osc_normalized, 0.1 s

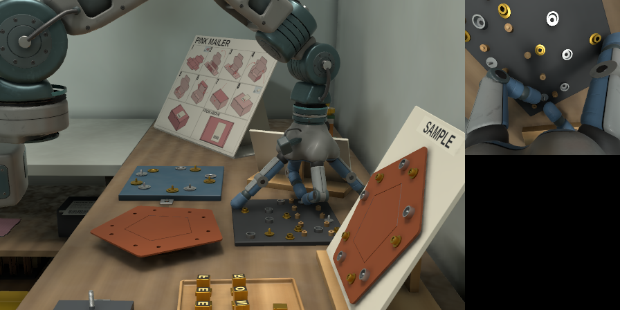R 627 -149 -1, -3 1 -100, 21 98 0, 13, tips 0 -16 127, 125 0 137, 0 16 128, -125 0 137. Base. Camera 81 -976 358, 42 87 -26, 90 -44 0

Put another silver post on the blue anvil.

[-0.005, 0.001, -0.028, 0.000, 0.000, 0.000, 0.84, 0.000, 0.000, 0.000, 0.000, 0.000, 0.000, 0.000, 0.000, 0.000, 0.000, 0.000, 0.000, 0.000, 0.000, 0.000]
